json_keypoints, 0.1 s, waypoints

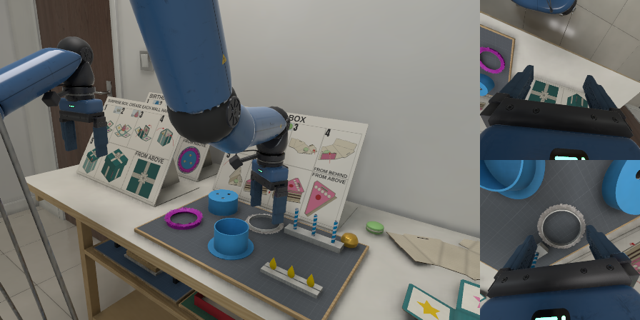R 542 -223 56, 0 0 -100, 63 77 0, 94. L 392 211 187, 0 0 -100, 0 100 0, 94. Base. Camera -149 -434 413, 88 37 -30, 40 -92 4
{"right": {"points": [542.4, -223.3, 176.3, 505.8, -267.7, 56.5, 577.9, -179.3, 56.0]}, "left": {"points": [392.0, 211.6, 307.1, 392.4, 268.1, 186.9, 392.1, 154.1, 187.4]}, "base": [0.0, 0.0, 0.000]}

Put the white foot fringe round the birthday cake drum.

{"right": {"points": [544.4, -220.6, 174.9, 508.2, -264.3, 54.8, 580.4, -176.1, 55.1]}, "left": {"points": [392.9, 210.5, 306.8, 393.0, 267.6, 186.9, 392.8, 153.6, 186.8]}, "base": [0.2, 0.0, 0.000]}
